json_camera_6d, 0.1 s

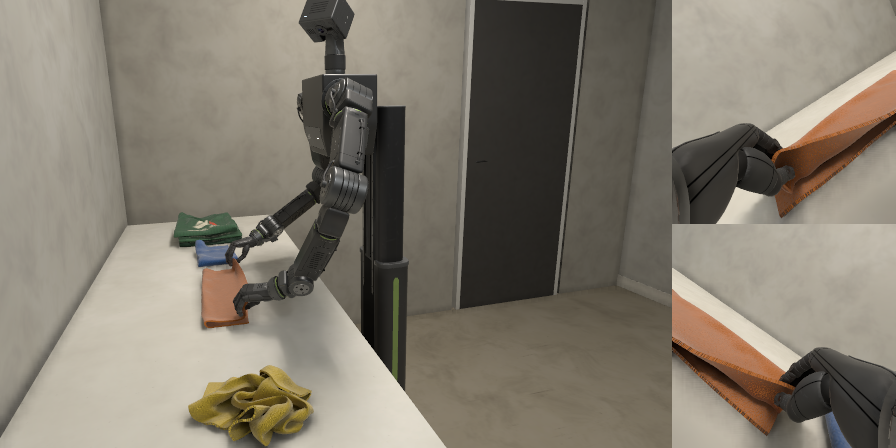R -368 145 1682, -30 94 -15, -82 -34 -47, 0, tips 12 39 102, 17 50 105, 4 50 105, -11 44 102, -24 45 92. L -256 237 1300, -44 78 44, 90 41 18, 0, tips 15 -40 102, 19 -52 106, 5 -47 105, -10 -42 102, -23 -44 92. Base. Camera 1372, -2 -97 -24
{"right": {"position": [-0.368, 0.145, 1.682], "rotation": [0.492, 0.015, -0.871, -0.817, -0.339, -0.467], "gripper": 0.000, "thumb": [0.012, 0.039, 0.102], "index": [0.017, 0.050, 0.105], "middle": [0.004, 0.050, 0.105], "ring": [-0.011, 0.044, 0.102], "little": [-0.024, 0.045, 0.092]}, "left": {"position": [-0.256, 0.237, 1.300], "rotation": [0.043, -0.473, 0.880, 0.896, 0.407, 0.175], "gripper": 0.000, "thumb": [0.015, -0.040, 0.102], "index": [0.019, -0.052, 0.106], "middle": [0.005, -0.047, 0.105], "ring": [-0.010, -0.042, 0.102], "little": [-0.023, -0.044, 0.092]}, "base": [0.000, 0.000, 0.000]}

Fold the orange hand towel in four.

{"right": {"position": [-0.368, 0.145, 1.683], "rotation": [0.491, 0.016, -0.871, -0.817, -0.337, -0.467], "gripper": 0.000, "thumb": [0.018, 0.070, 0.080], "index": [0.016, 0.028, 0.094], "middle": [0.004, 0.038, 0.100], "ring": [-0.011, 0.044, 0.102], "little": [-0.023, 0.045, 0.092]}, "left": {"position": [-0.257, 0.238, 1.300], "rotation": [0.042, -0.472, 0.880, 0.897, 0.406, 0.176], "gripper": 0.000, "thumb": [0.018, -0.071, 0.080], "index": [0.017, -0.025, 0.094], "middle": [0.004, -0.036, 0.099], "ring": [-0.010, -0.042, 0.102], "little": [-0.023, -0.044, 0.092]}, "base": [0.000, 0.000, 0.000]}
